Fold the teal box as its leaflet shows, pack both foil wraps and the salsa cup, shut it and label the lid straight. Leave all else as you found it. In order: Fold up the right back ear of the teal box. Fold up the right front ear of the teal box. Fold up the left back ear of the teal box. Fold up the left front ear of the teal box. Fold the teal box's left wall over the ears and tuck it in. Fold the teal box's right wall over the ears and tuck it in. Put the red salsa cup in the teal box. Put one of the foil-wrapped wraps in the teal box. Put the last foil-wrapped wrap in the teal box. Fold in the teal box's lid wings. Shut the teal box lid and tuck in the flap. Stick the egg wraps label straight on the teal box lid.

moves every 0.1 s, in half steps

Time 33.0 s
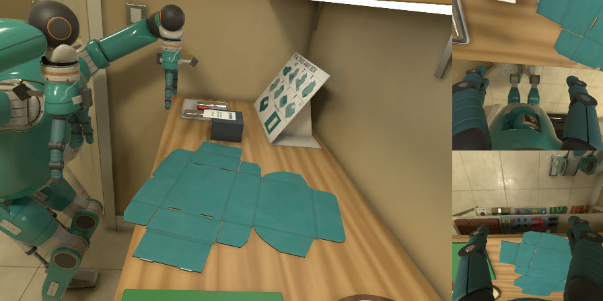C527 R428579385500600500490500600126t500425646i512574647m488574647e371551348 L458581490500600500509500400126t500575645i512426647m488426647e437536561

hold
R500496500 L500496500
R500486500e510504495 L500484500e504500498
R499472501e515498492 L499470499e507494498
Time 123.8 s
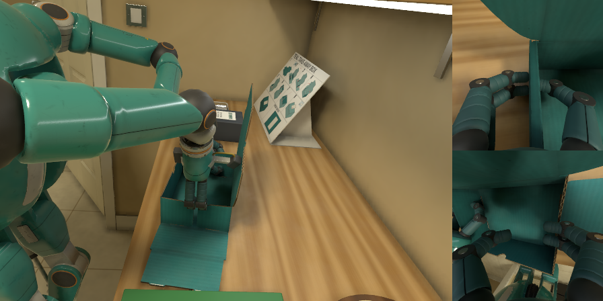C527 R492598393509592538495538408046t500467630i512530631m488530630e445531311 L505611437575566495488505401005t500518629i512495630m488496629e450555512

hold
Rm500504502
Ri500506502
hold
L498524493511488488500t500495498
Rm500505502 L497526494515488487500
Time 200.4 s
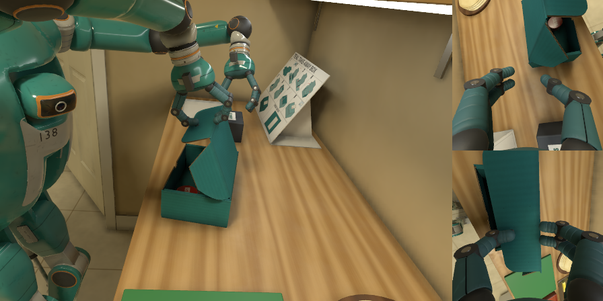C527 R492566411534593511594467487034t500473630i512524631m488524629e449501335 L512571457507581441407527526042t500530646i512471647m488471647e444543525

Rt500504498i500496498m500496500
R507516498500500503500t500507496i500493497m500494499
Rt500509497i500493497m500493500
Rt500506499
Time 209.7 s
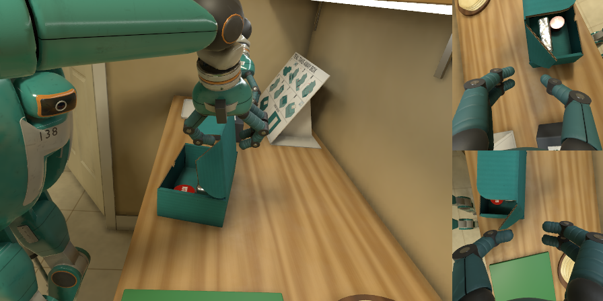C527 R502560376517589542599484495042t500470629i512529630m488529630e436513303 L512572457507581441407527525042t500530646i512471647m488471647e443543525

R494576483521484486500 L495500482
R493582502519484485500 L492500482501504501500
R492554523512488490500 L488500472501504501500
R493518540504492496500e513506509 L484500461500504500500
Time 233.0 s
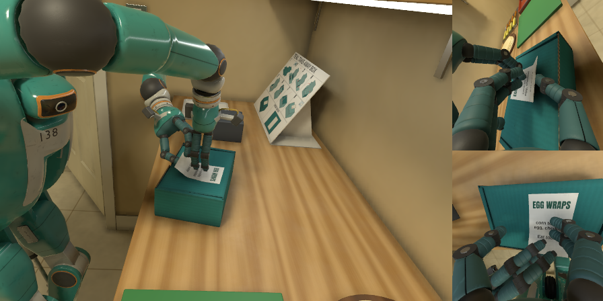C527 R491589418504597524487524404071t500456644i512544646m488544646e455515341 L480591413547540422435576500017t500518646i512484647m488484646e432563531

R497518500501500501500 Lt500498499
R500518500
R500518500
R500518500
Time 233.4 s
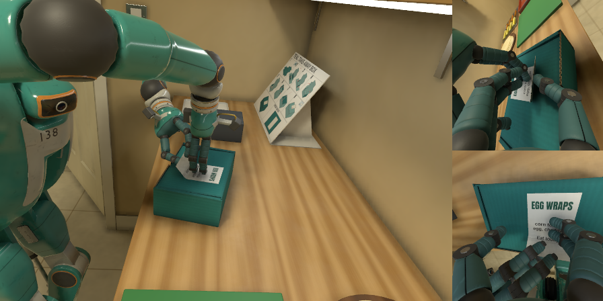C527 R491591418503597524487524404070t500456644i512543645m488543645e455516340 L480591413547541422435576500016t500517646i512484647m488484646e432564531

R500520500
hold
hold
Rm500502501
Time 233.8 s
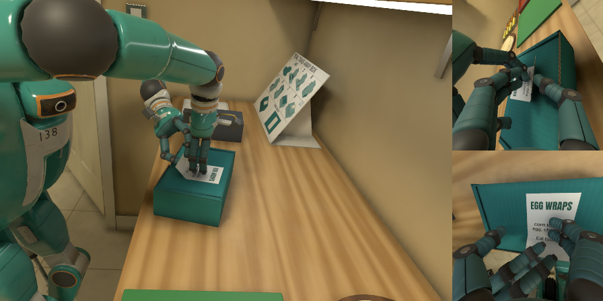C527 R491592418503597523487523404069t500456644i512542644m488542645e455517341 L480591413547541422435576500016t500517645i512484647m488484646e432564531

Ri500502501
Rm500503501
hold
Ri500502502
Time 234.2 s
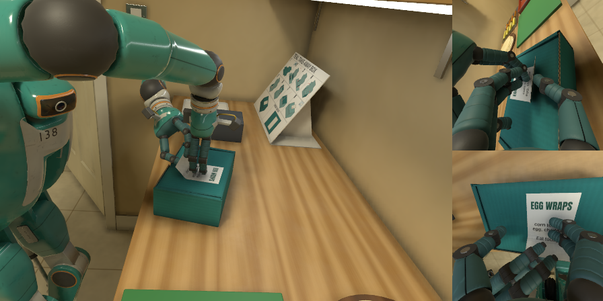C527 R491592418503597522487523404069t500456644i512542644m488542645e455516341 L480591413547540422435576500016t500517645i512484647m488484646e432564531

hold
Ri500503502m500503501 L496498504e494504503
Rm500504501 L490498507t500498500e489510506
L488496508e486512506
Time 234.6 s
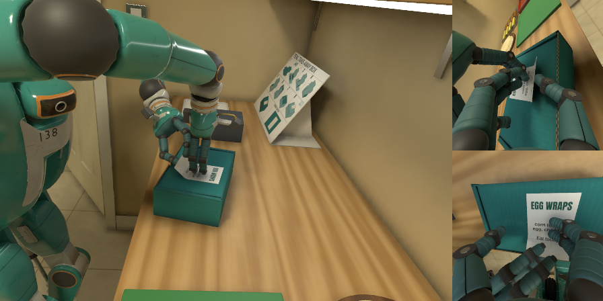C527 R491592418504597523487523404069t500456644i512542645m488542645e456516341 L479591413548541422435576500018t500519646i512484647m488484646e431565531

Ri500503502 L485494508e486508506
Lt500496498e489502506
Rm500504501 L492494503500502500500
Ri500504502
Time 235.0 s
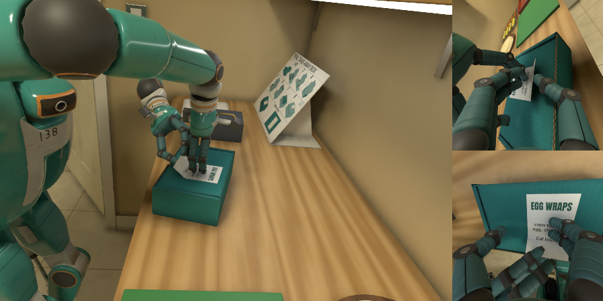C527 R491592419504597523487523404069t500456644i512542645m488542645e455516341 L477590414547540422436577500016t500517646i512484647m488484646e429566532

Rm500505501 L500502503t500500499
Ri500505502 Lt500501500
hold
Rm500505501 L506502500
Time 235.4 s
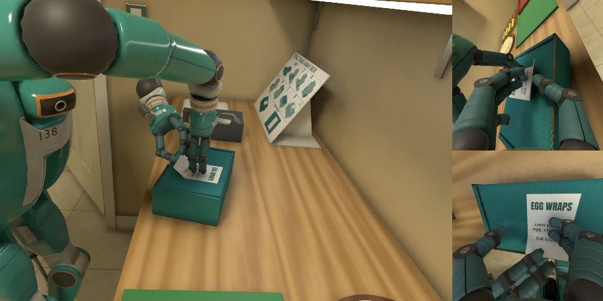C527 R491591419504597523487523404069t500456644i512542645m488542645e455516341 L476591414547541422435576501015t500516645i512484647m488484646e429566532

hold
Ri500506501
Rm500506501
hold
hold
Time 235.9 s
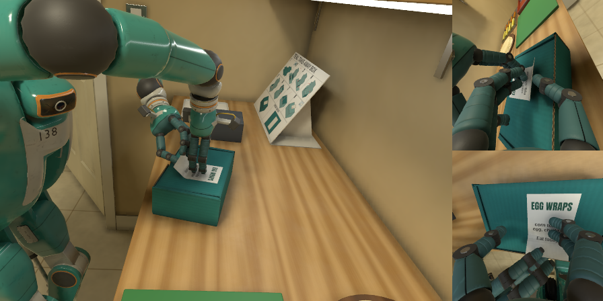C527 R491591419504597523487523404069t500456644i512542645m488542646e455516341 L477591414547541422435576501015t500516645i512484647m488484646e429566532

Le499508499
Ri500506501
Le494514497
hold
